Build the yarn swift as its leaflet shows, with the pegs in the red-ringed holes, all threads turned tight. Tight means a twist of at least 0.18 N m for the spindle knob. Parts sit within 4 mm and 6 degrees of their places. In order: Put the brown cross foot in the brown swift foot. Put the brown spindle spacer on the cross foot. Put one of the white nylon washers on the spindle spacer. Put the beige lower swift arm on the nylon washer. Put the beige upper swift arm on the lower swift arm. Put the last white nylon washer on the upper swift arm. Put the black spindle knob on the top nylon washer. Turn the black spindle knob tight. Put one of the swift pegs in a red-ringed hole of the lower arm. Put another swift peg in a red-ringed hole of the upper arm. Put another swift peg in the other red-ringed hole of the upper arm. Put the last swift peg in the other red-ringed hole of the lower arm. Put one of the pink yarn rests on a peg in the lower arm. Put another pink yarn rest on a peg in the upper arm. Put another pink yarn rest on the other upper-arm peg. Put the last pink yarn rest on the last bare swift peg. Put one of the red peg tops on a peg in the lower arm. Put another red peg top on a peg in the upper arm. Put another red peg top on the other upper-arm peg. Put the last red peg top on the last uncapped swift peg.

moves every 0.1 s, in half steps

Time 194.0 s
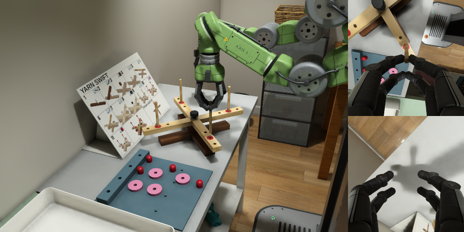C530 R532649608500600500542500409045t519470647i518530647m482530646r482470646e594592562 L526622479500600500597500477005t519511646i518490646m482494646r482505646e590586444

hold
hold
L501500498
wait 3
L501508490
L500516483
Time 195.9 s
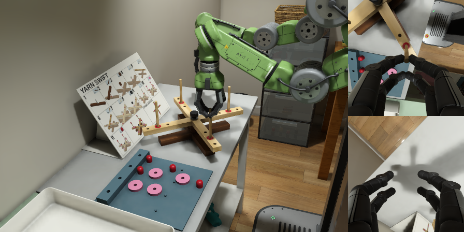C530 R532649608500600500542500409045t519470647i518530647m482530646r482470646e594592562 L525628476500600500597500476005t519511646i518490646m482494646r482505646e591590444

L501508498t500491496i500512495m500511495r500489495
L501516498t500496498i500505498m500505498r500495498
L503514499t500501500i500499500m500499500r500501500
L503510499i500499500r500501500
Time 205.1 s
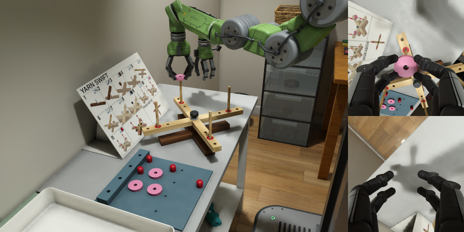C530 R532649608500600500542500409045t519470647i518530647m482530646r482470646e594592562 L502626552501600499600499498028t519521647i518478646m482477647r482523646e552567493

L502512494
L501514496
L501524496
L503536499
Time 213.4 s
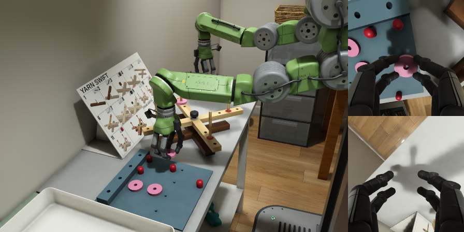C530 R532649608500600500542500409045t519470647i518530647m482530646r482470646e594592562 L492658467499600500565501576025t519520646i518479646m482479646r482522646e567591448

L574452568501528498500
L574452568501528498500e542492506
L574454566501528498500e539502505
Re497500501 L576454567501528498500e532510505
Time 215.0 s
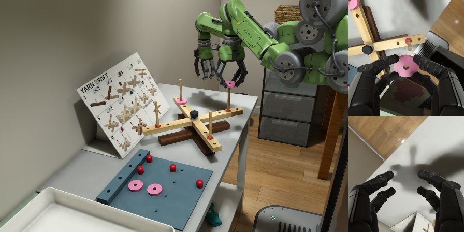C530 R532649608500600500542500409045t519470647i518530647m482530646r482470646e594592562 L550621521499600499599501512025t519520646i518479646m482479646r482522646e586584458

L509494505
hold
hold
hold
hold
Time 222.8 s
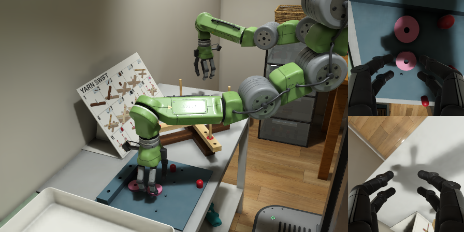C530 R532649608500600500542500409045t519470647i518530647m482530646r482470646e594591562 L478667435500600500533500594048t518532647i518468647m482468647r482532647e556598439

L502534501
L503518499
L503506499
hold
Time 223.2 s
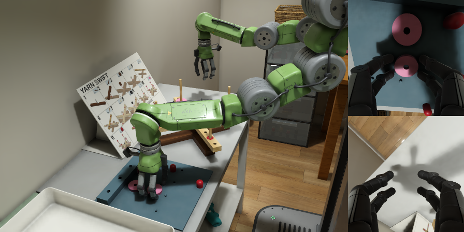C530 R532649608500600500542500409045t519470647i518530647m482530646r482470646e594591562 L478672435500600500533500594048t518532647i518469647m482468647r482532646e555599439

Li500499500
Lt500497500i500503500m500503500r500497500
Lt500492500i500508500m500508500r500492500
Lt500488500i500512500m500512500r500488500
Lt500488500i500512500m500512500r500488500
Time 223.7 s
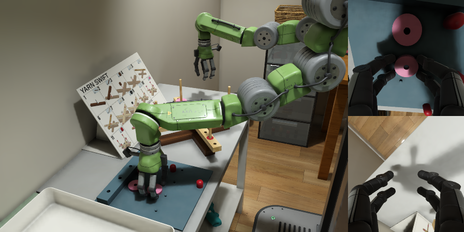C530 R532649608500600500542500409045t519470647i518530647m482530646r482470646e594591562 L478672435500600500533500594035t518525647i518474647m482473647r482527646e555599439

Lt500488500i500512500m500512500r500488500
Lt500499499i500502499m500502499r500499499
Lt500496498i500507498m500507498r500494498
Lt500494496i500511495m500512495r500489495
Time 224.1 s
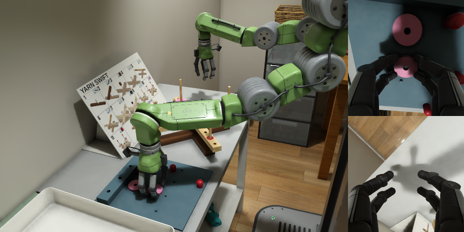C530 R532649608500600500542500409045t519470647i518530647m482530646r482470646e594591562 L478671435499600500533500594026t519521647i518478647m482475647r482523647e555599439

Lt500492497i500512496m500513496r500488496
L504498501
L504494499
L503486499
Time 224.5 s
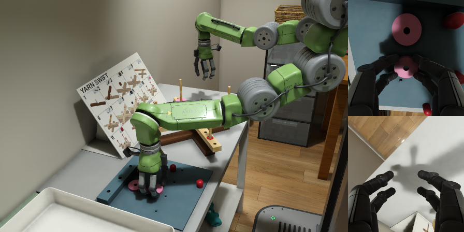C530 R532649608500600500542500409045t519470647i518530647m482530646r482470646e594591562 L478671435500600500533500594023t519519646i518480646m482476646r482523646e555599439

Re497498501 L502478501e499502502
L503472510500502500500
L505466523500506500500
L504454544500514500500
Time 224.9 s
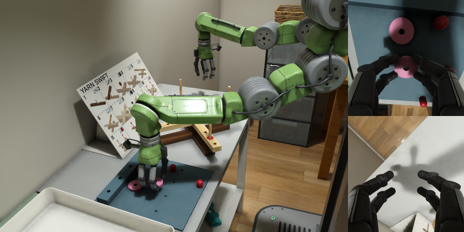C530 R532649608500600500542500409045t519470647i518530647m482530646r482470646e594591562 L479665439499600500536500593023t519519646i518480646m482476646r482523646e556599440

L504446561500524500500
L504442573501532498500
L504440580501536498500
L504438580500536500500
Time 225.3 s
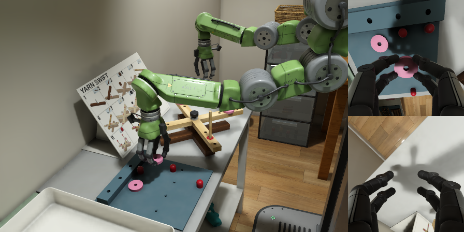C530 R532649608500600500542500409045t519470647i518530647m482530646r482470646e594591562 L479652455500600500557500582023t519519646i518480646m482476646r482523646e556595445

L506438580500536500500
L505438582501536498500
L503440582501536498500
L504440580501536498500
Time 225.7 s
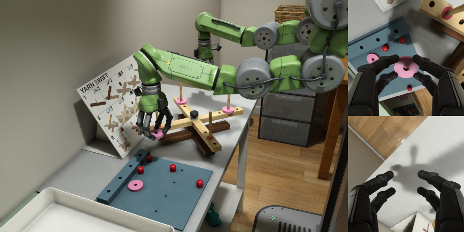C530 R532649608500600500542500409045t519470647i518530647m482530646r482470646e594591562 L480641470500600499575501566023t519519646i518480646m482476646r482523646e554589452

L504438580500536500500
L505438582502536501500
L506440580503534499500
L505446572501530498500
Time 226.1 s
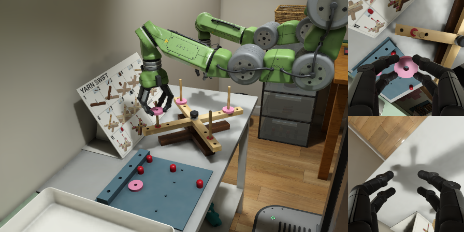C530 R532649608500600500542500409045t519470647i518530647m482530646r482470646e594591562 L480627490500600500591500542023t519519646i518480646m482476646r482523646e551581459

L504452561500526500500
L503464546500516500500
L503476529
L502488511503502499500
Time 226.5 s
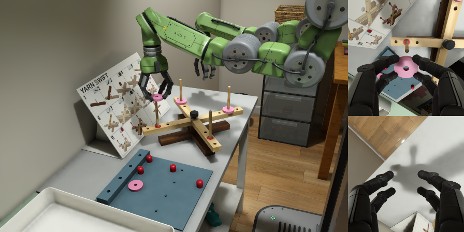C530 R532649608500600500542500409045t519470647i518530647m482530646r482470646e594591562 L481620499500600499594500533023t519519646i518480646m482476646r482523646e548575465

hold
hold
hold
L497506514
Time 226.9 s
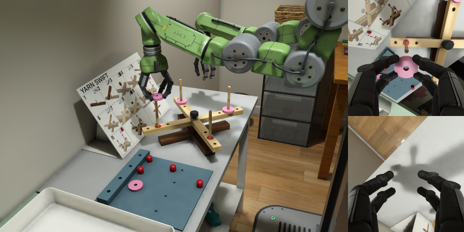C530 R532649608500600500542500409045t519470647i518530647m482530646r482470646e594591561 L481620498500600500595500532023t519519646i518480646m482476646r482523646e548575465

L492514529
L492518529499500502500
L495520521
L499520510
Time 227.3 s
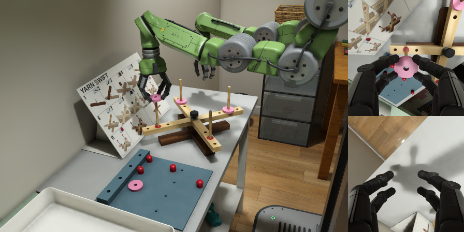C530 R532649608500600500542500409045t519470647i518530647m482530646r482470646e594591562 L479625505500600500595500532023t519519646i518480646m482476646r482523646e546576468

L502516501
L503514497
L501514496
L501524498
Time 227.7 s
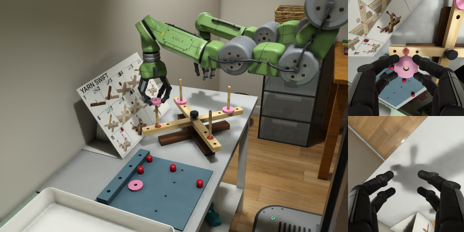C530 R532649608500600500542500409045t519470647i518530647m482530646r482470646e594591561 L479628505500600500595500532023t519519646i518480646m482476646r482523646e546577468

L501536498
L501556498
L501572498
L503578499
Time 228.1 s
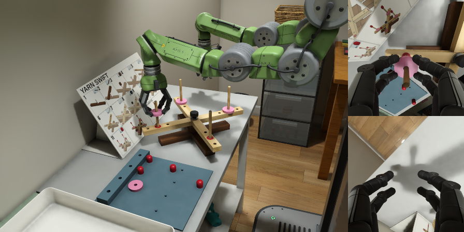C530 R532649608500600500542500409045t519470647i518530647m482530646r482470646e594591562 L478639505500600500595500532023t519519646i518480646m482476646r482523646e546583468

L503572499
L503558497
L501538496
L501518498
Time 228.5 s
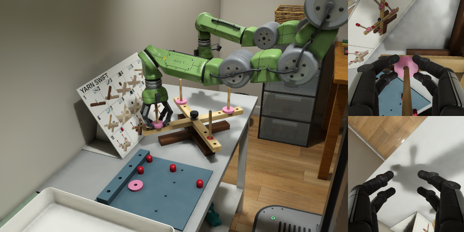C530 R532649608500600500542500409045t519470647i518530647m482530646r482470646e594591561 L478653505500600500595500532023t519519646i518480646m482476646r482523646e547588468

L503504499
hold
L503502499
Lt499495498i500509497
L503504499t499499499i500505498m500507498r500493498
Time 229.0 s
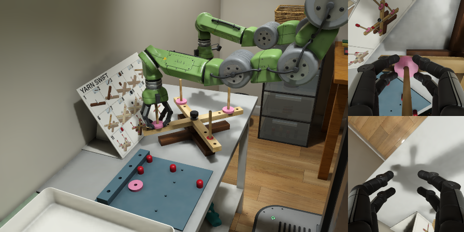C530 R532649608500600500542500409045t519470647i518530647m482530646r482470646e594591562 L478653505500600500595500532023t519519646i518480646m482476646r482523646e547588468

Lt499507500i500495500m500498500r500502500
Lt499512501i500489501m500492501r500508501
L503502497t499512501i500487501m500491501r500508501
Li500491500r500507500
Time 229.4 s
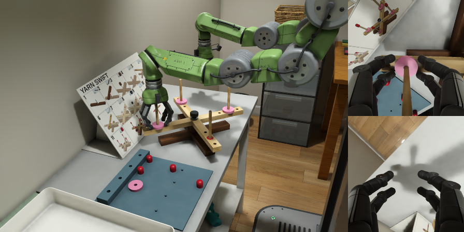C530 R532649608500600500542500409045t519470647i518530647m482530646r482470646e594591562 L478653505500600500595500532042t518529646i518472647m482471647r482529647e547588468

L503496497t500503500i500496500m500497500r500503500
L503480497
L503464491500498500500
L509466457500490500500
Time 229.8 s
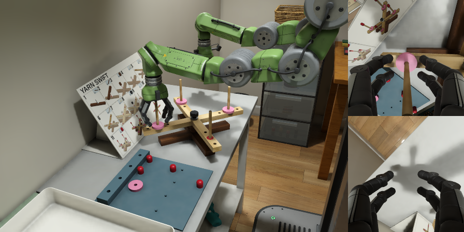C530 R532649608500600500542500409045t519470647i518530647m482530646r482470646e594591562 L479649504500600500595500533048t518532647i518468647m482468647r482532647e547587467

L518482419500480500500
L522498395501470498500
L519504386500464500500
L507508384500462500500
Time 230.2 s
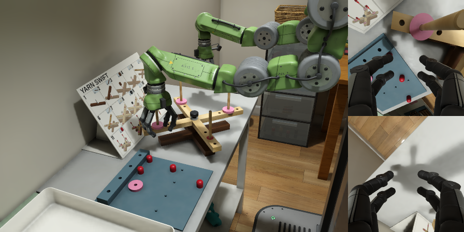C530 R532649608500600500542500409045t519470647i518530647m482530646r482470646e594591562 L482648481499600501584500554049t518532646i518468647m482468647r482532647e555590457

L496508386498464499500
L477508390499464497500
L461510393498464499500
L446510400498464499500
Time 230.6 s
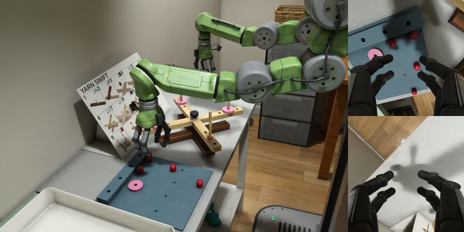C530 R532649608500600500542500409045t519470647i518530647m482530646r482470646e594591562 L476650458500600500567500574049t518532646i518468647m482468647r482532647e554590448

L439512409500464500500
L439518419499466502500
L449526433499472502500
L467528456497482501500
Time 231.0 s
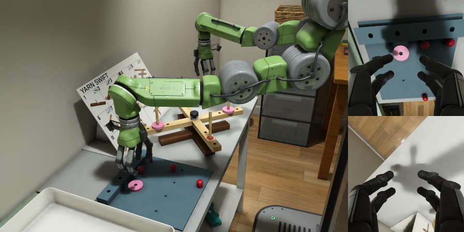C530 R532649608500600500542500409045t519470647i518530647m482530646r482470646e594591562 L464655442501600501548499588049t518532646i518468647m482468647r482532647e542587442

L484526479
L496516494499498504500
hold
hold
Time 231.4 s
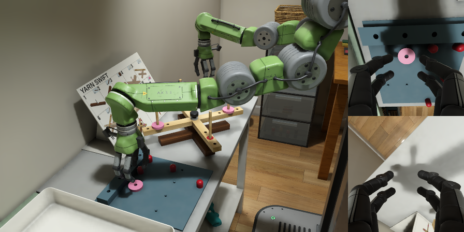C530 R532649608500600500542500409045t519470647i518530647m482530646r482470646e594591561 L462658440500600500546500589049t518532646i518468647m482468647r482532647e540587441

hold
hold
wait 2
L503498503
hold
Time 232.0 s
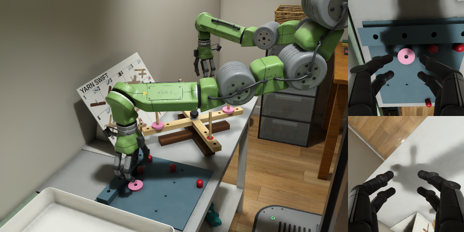C530 R532649608500600500542500409045t519470647i518530647m482530646r482470646e594591562 L462658441500600500547500588049t518532646i518468647m482468647r482532647e540587441

hold
hold
R503494499 L503494499
R503480499e497482503 L503482499e494480500
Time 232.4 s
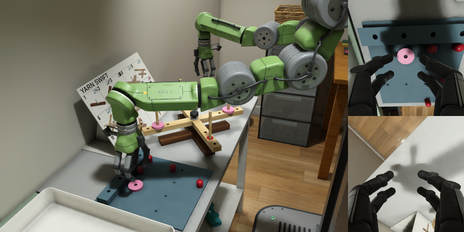C530 R532649608500600500542500409045t519470647i518530647m482530646r482470646e594591561 L463657441500600500547500588049t518532646i518468647m482468647r482532647e540587441

R503466499e497464503 L503466499e494464500
R502458501e497456503 L503456499500500500500e494456500
R503464499e497462503 L504462499e496462501
R503476499e497476503 L502476501e496476501
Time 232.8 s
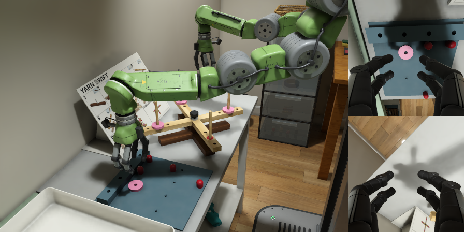C530 R532641608500600500542500409045t519470647i518530647m482530646r482470646e594583561 L463649441500600500547500588049t518532646i518468647m482468647r482532647e540579441

hold
hold
hold
R502498501
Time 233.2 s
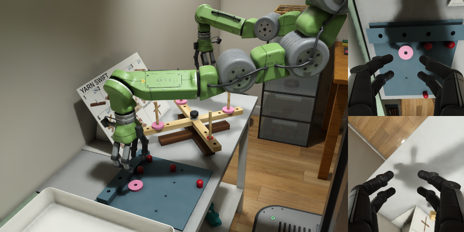C530 R532640608500600500542500409045t519470647i518530647m482530646r482470646e594582561 L462649441500600500547500588049t518532646i518468647m482468647r482532647e540578441

hold
L504508499
L503522499
L503540499
L501552498
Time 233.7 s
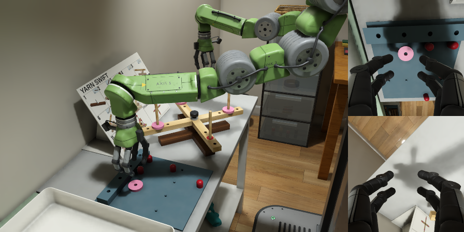C530 R532640608500600500542500409045t519470647i518530647m482530646r482470646e594582562 L463654441500600500547500588049t518532646i518468647m482468647r482532647e539580441

L503556499
L503552499
L504546499
L502540501
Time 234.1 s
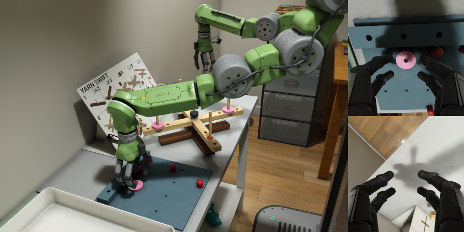C530 R532640608500600500542500409045t519470647i518530647m482530646r482470646e594582562 L463665441500600500547500588049t518532646i518468647m482468647r482532647e537582441

L503534499
L502528501
L504518499
L504508499
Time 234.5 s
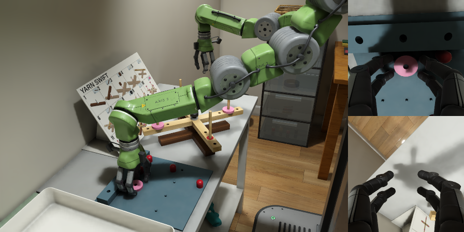C530 R532640608500600500542500409045t519470647i518530647m482530646r482470646e594582562 L463672441500600500547500588048t518532646i518468647m482468647r482532647e536583441

hold
hold
Li500501500m500501500
Lt500494500i500506500m500506500r500494500
Lt500488500i500512500m500512500r500488500
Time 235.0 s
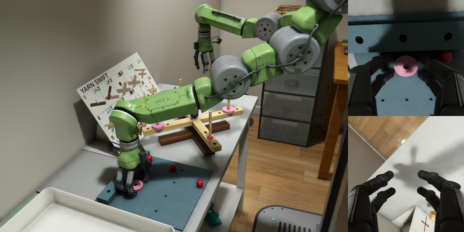C530 R532640608500600500542500409045t519470647i518530647m482530646r482470646e594582562 L463672441500600500547500588047t518531647i518469647m482468647r482533646e536583441

Lt500488500i500512500m500512500
Lt500488500i500512500m500512500r500488500
Lt500501500i500502500m500505500r500488500
L504504501t500497498i500505498m500505498r500496498
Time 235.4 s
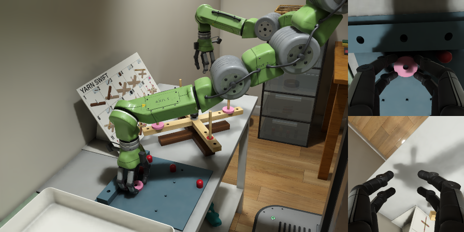C530 R532640608500600500542500409045t519470647i518530647m482530646r482470646e594582562 L463671441500600500547501588030t518522648i518476648m482476648r482523647e536583441

Lt500493497i500511496m500511496r500491497
Lt500490497i500514495m500514495r500490496
L504500499t500492498i500513496m500513496
L504496499
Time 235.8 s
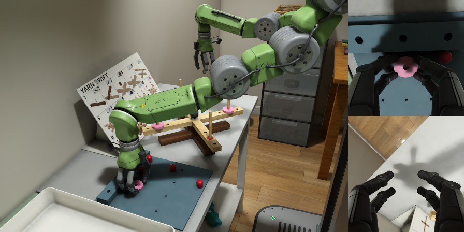C530 R532640608500600500542500409045t519470647i518530647m482530646r482470646e594582562 L463672441500600500547500588028t518521646i518477646m482477646r482523646e536583441

L503490499r500489497
L502482501
L509474505
L516466514
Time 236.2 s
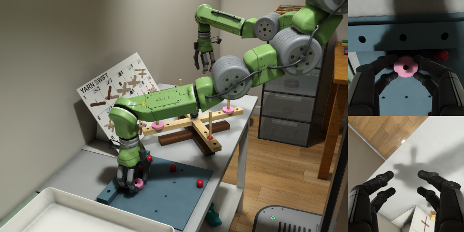C530 R532640608500600500542500409045t519470647i518530647m482530646r482470646e594582562 L463669441500600500547500588028t518521647i518477646m482477646r482523646e537583441

L528458529500506500500
L540450544500512500500
L552446558501514498500
L560442566501516498500
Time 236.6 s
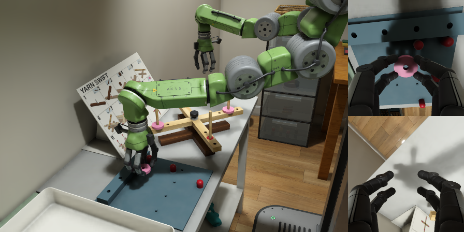C530 R532640608500600500542500409045t519470647i518530647m482530646r482470646e594582562 L469660448499600500551501586028t518521647i518477646m482477646r482523646e547585445

L563440567501518498500
L566438566501520498500e553500519
L570438561501520498500
L574440554501518498500
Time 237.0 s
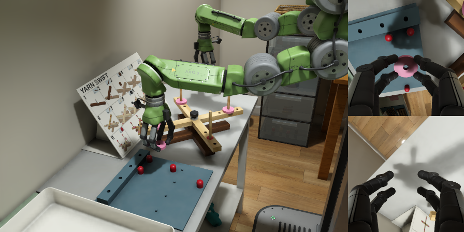C530 R532640608500600500542500409045t519470647i518530647m482530646r482470646e594582562 L484646464499600500564501577028t518521647i518477646m482477646r482523646e561585448

L578440544501518498500
L582438537501518498500
L587438529501520496500
Re497498501 L590440521499520496500e556494492
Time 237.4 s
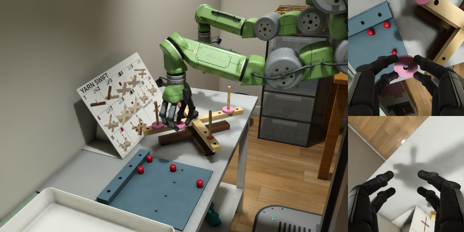C530 R532640608500600500542500409045t519470647i518530647m482530646r482470646e594582562 L501633472499600500574501568028t518521647i518477646m482477646r482523646e575581448

L590442515499518497500e555502490
L592444511501518498500e556500486
L590452508501518496500e555496483
L585464506499514496500e548496483
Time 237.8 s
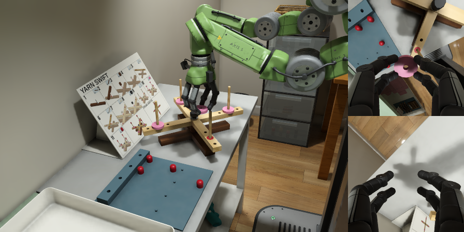C530 R532640608500600500542500409045t519470647i518530647m482530646r482470646e594582562 L518622474498600500581501559028t518521647i518477646m482477646r482523646e588582444

Re497498501 L564484505499510497500e537500485
Re497496501 L541504504e523506489
L521512501
L507508498
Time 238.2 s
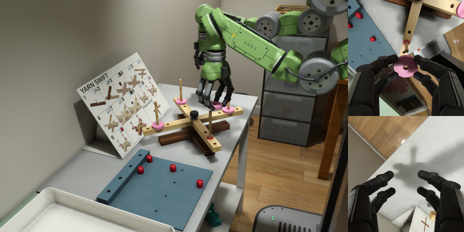C530 R532640608500600500542500409045t519470647i518530647m482530646r482470646e594581562 L530619476499600500584501554028t518521647i518477646m482477646r482523646e594583442

hold
L503500499501500498500
hold
hold
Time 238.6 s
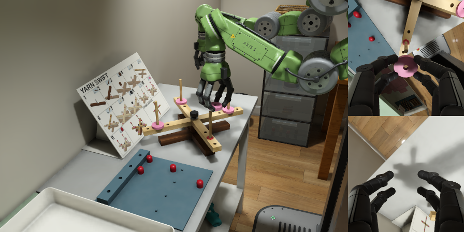C530 R532641608500600500542500409045t519470647i518530647m482530646r482470646e594581562 L530620476500600500584500554028t518521647i518477646m482477646r482523646e594583442

L497504508
L489510519
L485516524
L486522521
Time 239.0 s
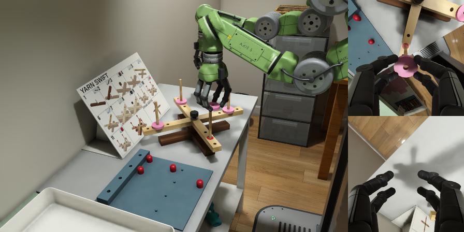C530 R532640608500600500542500409045t519470647i518530647m482530646r482470646e594581562 L528622478500600500584500554028t518521647i518477646m482477646r482523646e591584443

L493522513
L499518504
L503514499
L503514497
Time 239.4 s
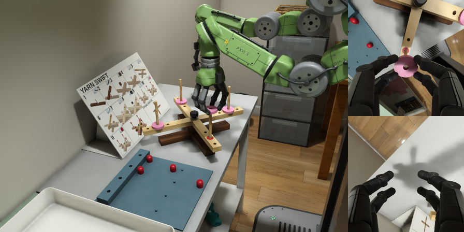C530 R532640608500600500542500409045t519470647i518530647m482530646r482470646e594581562 L527627481500600500584500554028t518521647i518477646m482477646r482523646e590586444

L503522499e505506498
Re497496501 L500530500e505512498
L501548498
L501566498
